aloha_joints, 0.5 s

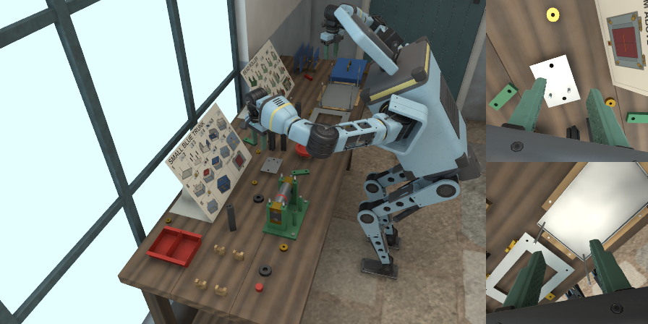R joints 146 58 -80 110 -67 113 92, 432 -298 255, 0 0 -100, -57 -82 0, 50. L joints 138 53 -93 82 98 -100 -92, 571 382 151, -1 1 -100, 86 -52 -1, 46. Torso joints 316. Base. Camera 91 1572 1083, 33 -71 -62, -92 -37 -7
[2.403, 0.931, -1.628, 1.429, 1.702, -1.752, -1.608, 0.42, 2.556, 1.019, -1.400, 1.924, -1.161, 1.966, 1.613, 0.45, 0.316, 0.000, 0.000, 0.000]

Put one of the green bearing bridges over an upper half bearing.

[2.325, 0.529, -1.624, 1.107, 1.689, -1.677, -2.506, 0.42, 2.558, 1.019, -1.399, 1.924, -1.160, 1.967, 1.614, 0.45, 0.315, 0.000, 0.000, 0.000]
